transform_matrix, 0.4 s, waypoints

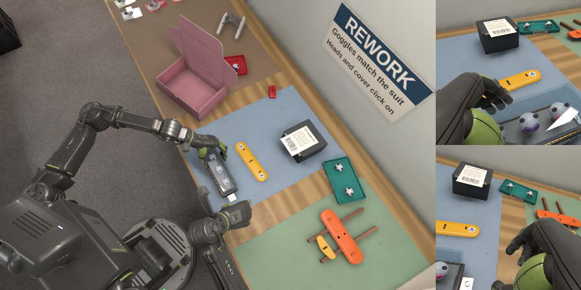R 455 -240 154, 25 24 -94, 81 -59 7, 25, tips 15 19 124, 15 75 125, 7 43 74, -10 41 66, -22 39 59. L 537 -66 90, -18 -52 -83, -93 37 -3, 55, tips 16 -11 124, 21 -81 125, 4 -81 125, -13 -80 121, -27 -98 106. Base. Camera 304 -312 1044, 28 27 -92, 68 -73 -1
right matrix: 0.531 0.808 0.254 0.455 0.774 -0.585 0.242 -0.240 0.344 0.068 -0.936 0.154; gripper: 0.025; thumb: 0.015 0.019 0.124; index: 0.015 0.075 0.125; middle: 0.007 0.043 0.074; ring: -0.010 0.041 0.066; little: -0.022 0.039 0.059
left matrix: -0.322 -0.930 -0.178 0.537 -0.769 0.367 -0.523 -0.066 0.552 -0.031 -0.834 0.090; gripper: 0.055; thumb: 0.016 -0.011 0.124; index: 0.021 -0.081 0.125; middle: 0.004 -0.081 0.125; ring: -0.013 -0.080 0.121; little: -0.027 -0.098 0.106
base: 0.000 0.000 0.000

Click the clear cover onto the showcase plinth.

right matrix: 0.532 0.808 0.254 0.455 0.774 -0.585 0.242 -0.241 0.344 0.068 -0.936 0.154; gripper: 0.026; thumb: 0.015 0.018 0.124; little: -0.021 0.039 0.059
left matrix: -0.321 -0.930 -0.179 0.537 -0.769 0.366 -0.524 -0.067 0.553 -0.031 -0.833 0.087; gripper: 0.067; thumb: 0.016 -0.003 0.124; index: 0.021 -0.089 0.125; middle: 0.004 -0.088 0.126; ring: -0.013 -0.088 0.122; little: -0.027 -0.102 0.103
